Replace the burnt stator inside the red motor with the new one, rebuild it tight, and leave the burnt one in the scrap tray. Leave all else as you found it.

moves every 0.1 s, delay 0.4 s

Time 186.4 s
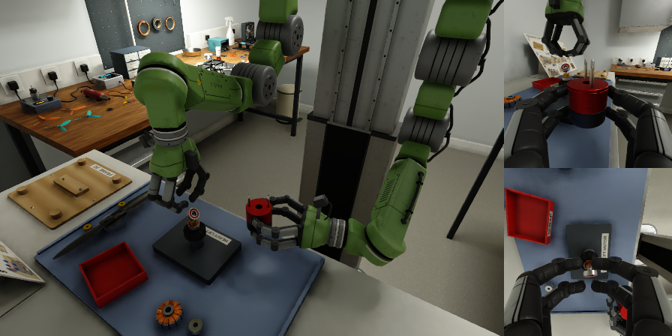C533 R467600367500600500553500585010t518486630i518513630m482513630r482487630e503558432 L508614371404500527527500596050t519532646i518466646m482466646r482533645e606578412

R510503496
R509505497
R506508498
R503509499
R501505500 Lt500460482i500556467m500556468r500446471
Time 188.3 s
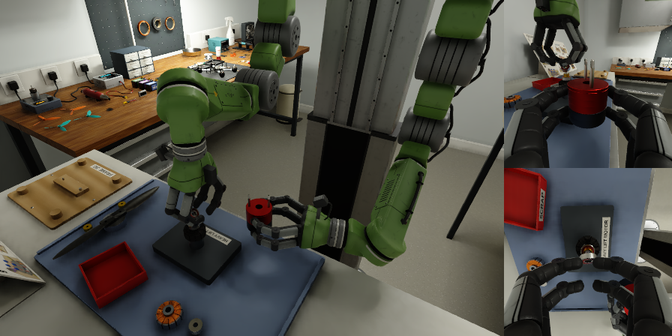C533 R475604363500600500553500585012t518486631i518514630m482514631r482486631e505561431 L508614371404500527527500596050t519532646i518466646m482466646r482533645e606578412

Rt500501500
R501499501
hold
R500500501502499503500
R500501501504499507500
R501502501506499511500
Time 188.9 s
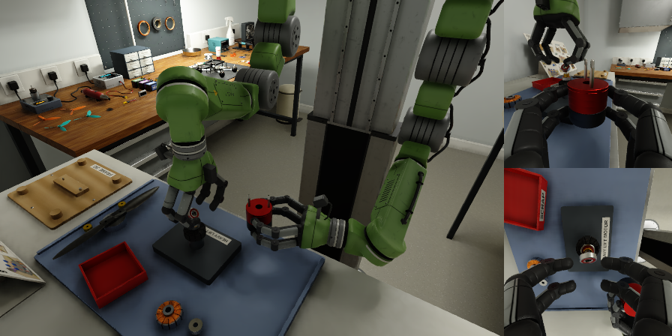C533 R475604363500600500553500585035t518474631i518525630m482525631r482475631e505561431 L508614371404500527527500596050t519532646i518466646m482466646r482533645e606578412

R502504501508498513500
R501506501509498515500
R501506501509498515500
R501507501509498515500
R500507501509498515500
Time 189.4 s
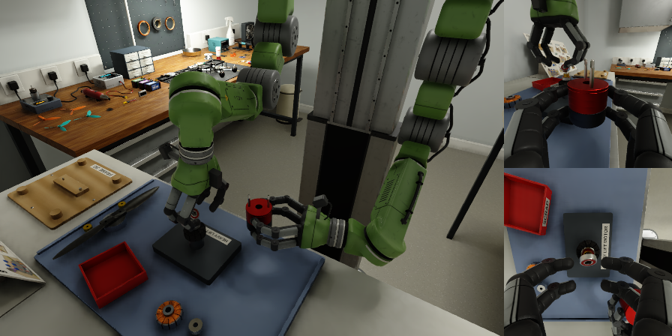C533 R475605363488599507552500586034t518474631i518525630m482526631r482475631e507560430 L508614371404500527527500596050t519532646i518466646m482466646r482533645e606578412

R500506501509498515500
R500505501508498514500
R500506502506499511500
R500504502504499508500
R500503502503499505500
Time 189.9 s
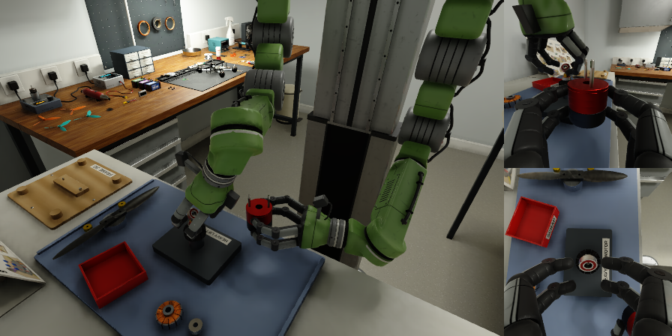C533 R474608364461589522549500587034t518474631i518525630m482526631r482475631e510560426 L508614371404500527527500596050t519532646i518466646m482466646r482533645e606578412

R501502501501500503500
hold
hold
hold
Rt500505500i500495500m500495500r500505500
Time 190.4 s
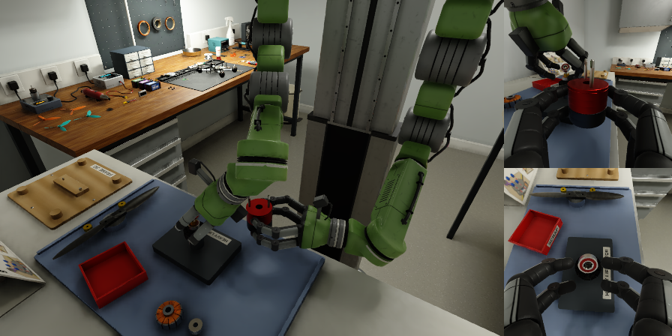C533 R474610364446579529547500588034t518474631i518525630m482526631r482475631e513560423 L508614371404500527527500596050t519532646i518466646m482466646r482533645e606578412

hold
Rt500505500m500495500r500505500
Ri500495500m500495500r500505500
Rt500502500i500495500m500495500r500505500
Rt500502500i500501500m500495500r500505500
Rt500498500i500501500m500495500r500505500
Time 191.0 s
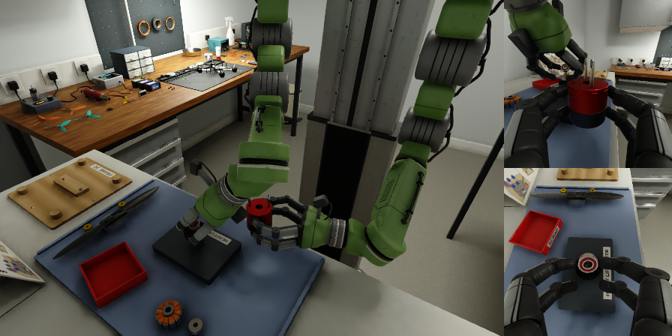C533 R474611364446579529547500588026t518479631i518521630m482522631r482478631e513560423 L508614371404500527527500596050t519532646i518466646m482466646r482533645e606578412

Rm500495500r500505500
Rm500495500r500505500
Rm500495500r500505500
Rm500495500r500505500
Rm500495500r500505500
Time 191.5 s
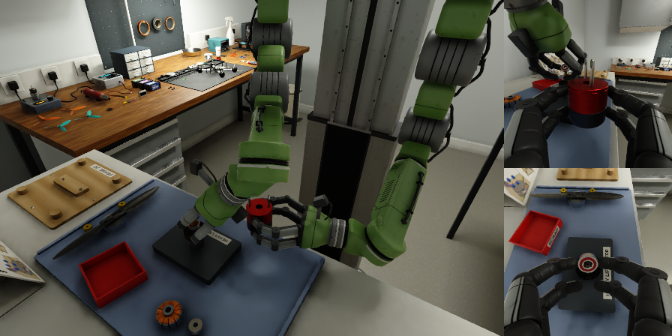C533 R474611364446579529547500588025t518480631i518521631m482515631r482485631e513560423 L508614371404500527527500596050t519532646i518466646m482466646r482533645e606578412

Rm500495500r500505500
Rt500504499i500498499m500499499r500501499
Rt500507498i500494498m500496497r500504497
Rt500508498i500492497m500494496r500506496
hold
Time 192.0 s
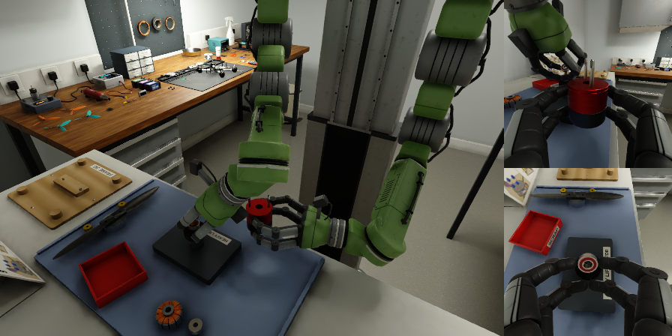C533 R474611364446579529547500588026t518478631i518521631m482508631r482492631e513560423 L508614371404500527527500596050t519532646i518466646m482466646r482533645e606578412

Ri500492497
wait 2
R501498501
R502496500
R502495500
R502494500
R503492500
R503491500
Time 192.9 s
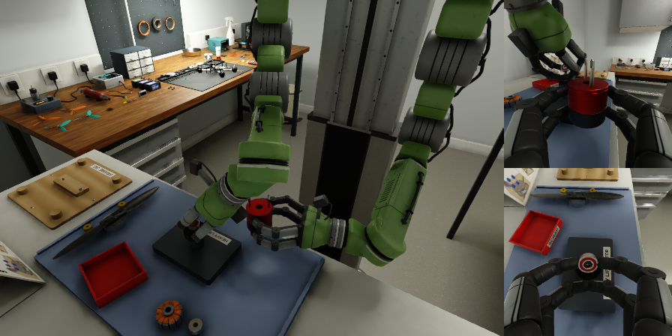C533 R474611364446579529547500588021t518482631i518519631m482506630r482494630e513560423 L508614371404500527527500596050t519532646i518466646m482466646r482533645e606578412

R502492500t500503498i500495498m500497499r500503499
R501492500m500496498r500504498
R500495501t500503500i500498500m500494498r500506498
Rt500502502i500500502m500499501r500502501
Rt500505502i500498502m500498501
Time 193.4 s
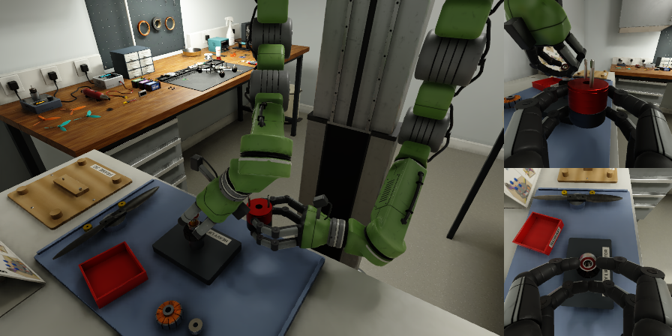C533 R475608364446579528547500588019t518483631i518518631m482506630r482494630e513559423 L508614371404500527527500596050t519532646i518466646m482466646r482533645e606578412

R501499501t500505501i500497502r500502500
R501499501t500505500i500496501
Rt500499500i500498500m500503499r500497499
R500500501t500493500i500505500m500509499r500491499
Rt500487501i500511500m500514499r500486499
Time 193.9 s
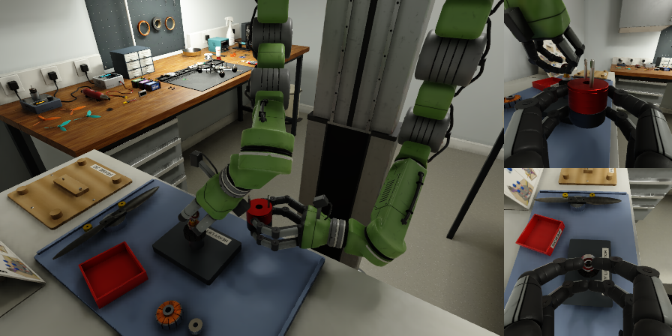C533 R475606364446579529547500588008t518489630i518513630m482507632r482494632e513558423 L508614371404500527527500596050t519532646i518466646m482466646r482533645e606578412

R500501501t500486500i500514500m500515500r500485500
Rt500490500m500511500r500489500
hold
R500500501
R500501501
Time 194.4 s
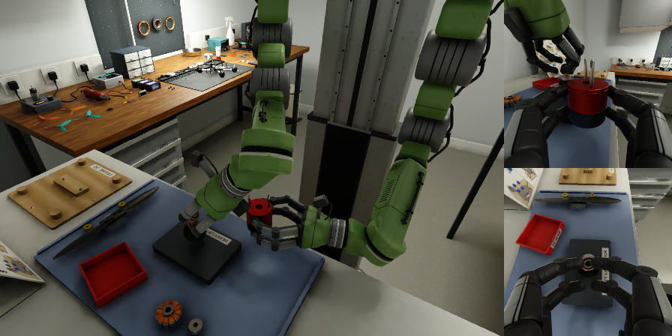C533 R475606364446579529547500588012t518486631i518514631m482514631r482486631e513558423 L508614371404500527527500596050t519532646i518466646m482466646r482533645e606578412

R501501501 Li499556466r499446472
R501501501
hold
R500502502
R499504502
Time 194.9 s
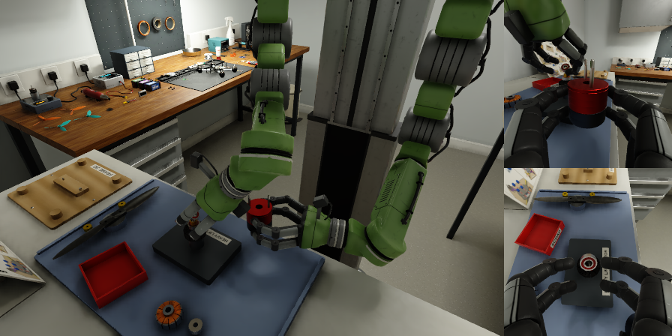C533 R475606364446579529547500588032t518475631i518524631m482524631r482476631e513558423 L508614371404500527527500596050t519532646i518466646m482466646r482533645e606578412

R499505502
R499505502
R499505502
R499505502
R499503502
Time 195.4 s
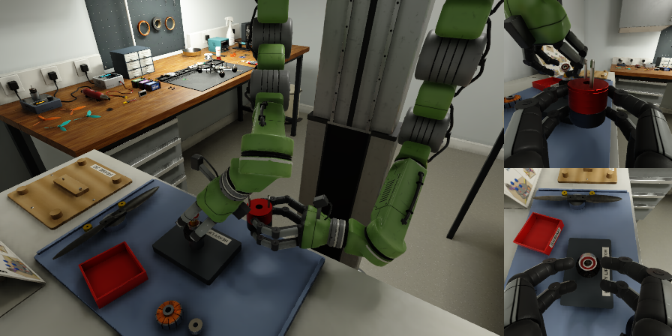C533 R475608364446579529547500588032t518476631i518524631m482524631r482476631e513559423 L508614371404500527527500596050t519532646i518466646m482466646r482533645e606578412

hold
hold
hold
Rt500506500i500496500m500496500r500504500
Rt500507500i500495500m500495500r500505500
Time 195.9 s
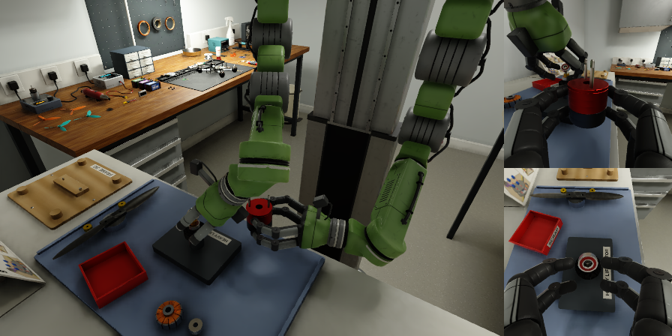C533 R474611364446579529547500588032t518476631i518524631m482524631r482476631e513560423 L508614371404500527527500596050t519532646i518466646m482466646r482533645e606578412

Ri500495500m500495500r500505500
Rt500500499i500495500m500495500r500505500
Rt500497500i500499500m500495500r500505500
Rm500495500r500505500
Rt500498500m500495500r500505500
Rm500495500r500505500
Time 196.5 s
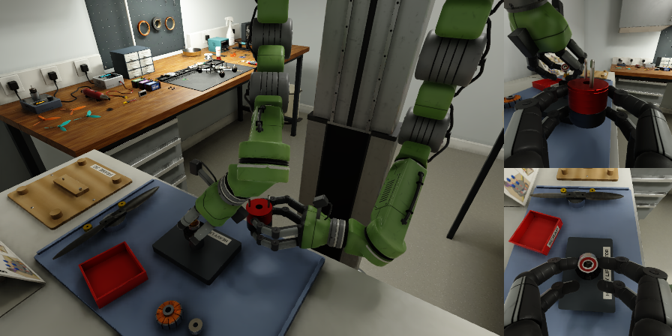C533 R474611364446579529547500588023t518481631i518520631m482520631r482480631e513560423 L508614371404500527527500596050t519532646i518466646m482466646r482533645e606578412

Rm500495500r500505500
Rm500495500r500505500
Rm500495500r500505500
Rm500495500r500505500
Rt500504499i500497498m500498498r500502498
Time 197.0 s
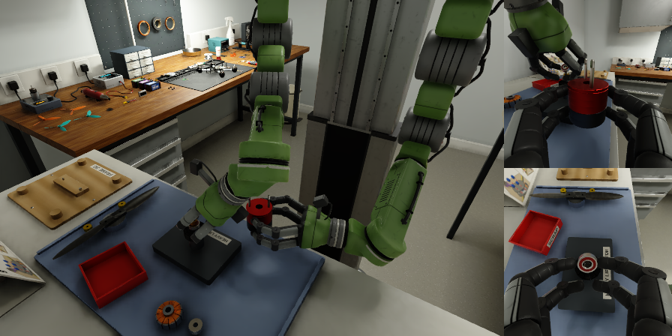C533 R474611364446579529547500588026t518478631i518520631m482513631r482487631e513560423 L508614371404500527527500596050t519532646i518466646m482466646r482533645e606578412

Rt500514494i500482490m500485489r500515489
Rt500522488i500471480m500475478r500525478
Rt500524484i500467474m500471473r500529473
Ri500468475
Rt500524483i500466475m500470473r500530473
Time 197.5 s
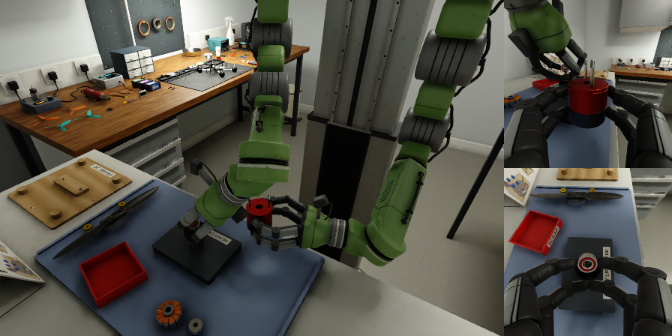C533 R474611364446579529547500588025t518478631i518520631m482507631r482493631e513560423 L508614371404500527527500596050t519532646i518466646m482466646r482533645e606578412

R501499501
hold
hold
R501499501499500498500
R501498501498500496500
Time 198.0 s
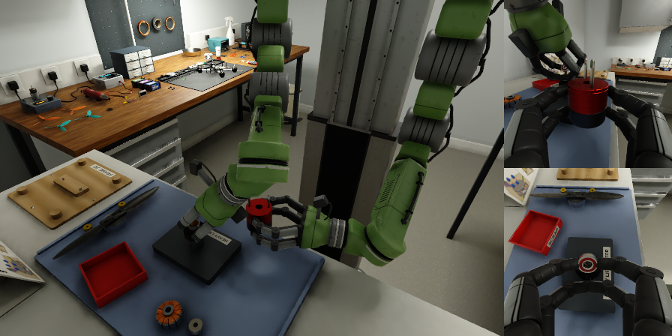C533 R474611364446579529547500588018t518483630i518517629m482505629r482495628e513560423 L508614371404500527527500596050t519532646i518466646m482466646r482533645e606578412

R501497501497500495500
R501497501496500494500
R501496501496500493500
R501495500496500493500
R501495500496500493500t501524481i500467476
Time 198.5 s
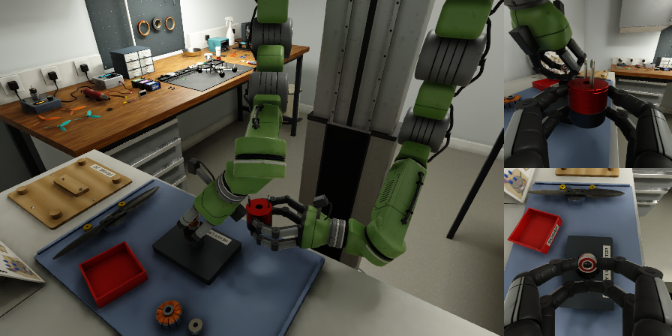C533 R474611364449582527547500588018t518483631i518517629m482505629r482495629e513560424 L508614371404500527527500596050t519532646i518466646m482466646r482533645e606578412

R501496501496500493500
R501497501497500495500
R501498501498500496500
hold
hold
